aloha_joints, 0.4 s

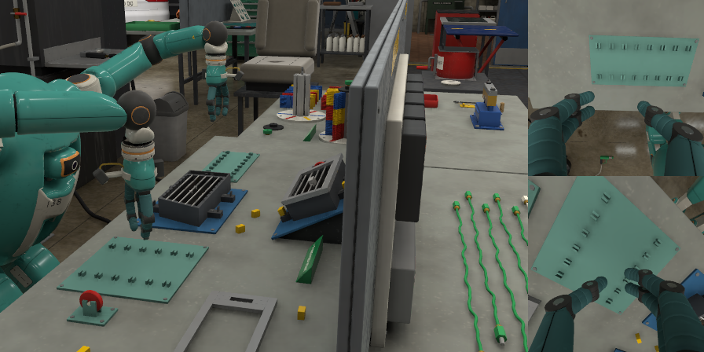R joints 134 87 -99 101 -67 86 90, 500 -308 80, -4 6 -100, -62 78 7, 23, tips 0 -21 145, 12 20 147, -12 20 146. L joints 118 105 -71 107 -70 102 -59, 435 400 143, 0 0 -100, -3 -100 0, 60, tips 0 39 145, 12 -38 147, -12 -38 147. Torso joints 372. Base. Camera 972 -1312 554, -21 92 -32, 97 22 0
[2.056, 1.825, -1.232, 1.871, -1.220, 1.776, -1.034, 0.47, 0.000, 0.039, 0.145, 0.012, -0.038, 0.147, -0.012, -0.038, 0.147, 2.334, 1.526, -1.736, 1.762, -1.166, 1.493, 1.563, 0.19, 0.000, -0.021, 0.145, 0.012, 0.020, 0.147, -0.012, 0.020, 0.146, 0.372, 0.000, 0.000, 0.000]

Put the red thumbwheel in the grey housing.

[2.056, 1.825, -1.233, 1.871, -1.220, 1.776, -1.034, 0.48, 0.000, 0.039, 0.146, 0.012, -0.038, 0.147, -0.012, -0.038, 0.147, 2.275, 1.715, -1.734, 1.627, -1.224, 1.555, 1.611, 0.19, 0.000, -0.021, 0.145, 0.012, 0.020, 0.147, -0.012, 0.020, 0.146, 0.372, 0.000, 0.000, 0.000]
